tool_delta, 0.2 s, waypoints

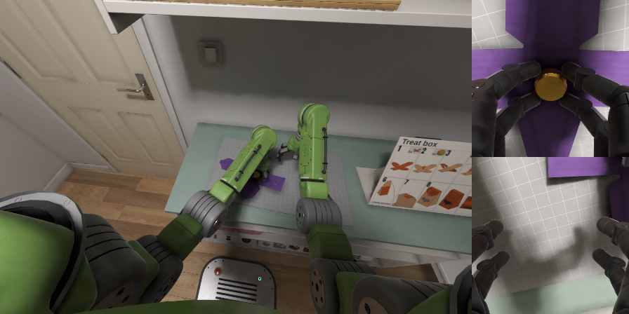R 250 625 433, 0 100 0, -89 0 45, 92, tips 18 -54 147, 18 54 147, -18 54 147, -18 -54 146. L 94 694 404, 0 100 0, -90 0 44, 20, tips 18 18 147, 18 -17 147, -18 -18 147, -18 18 146. Base. Camera 1516, 0 81 59, 100 0 0

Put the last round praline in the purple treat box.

Rt500500500i500500500m500500501r500500500 L500500500500500500509t500504500i500495500m500496500r500504500 B500500500
